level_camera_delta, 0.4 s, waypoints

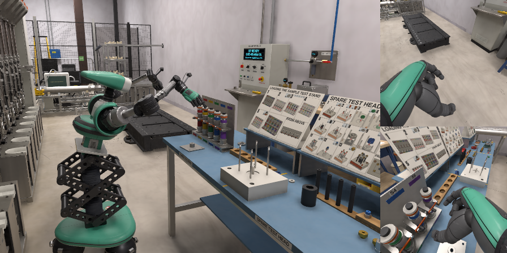R 67 330 1809, 49 81 32, 56 -1 -83, 42, tips 15 8 124, 15 86 125, 6 44 74, -10 40 66, -21 39 60. L -216 326 2478, 56 82 12, 21 -1 -98, 42, tips 15 -8 124, 15 -86 126, 6 -43 74, -10 -40 66, -22 -39 60. Base. Camera 1407, 0 25 97, 100 0 0

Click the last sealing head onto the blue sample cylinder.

done
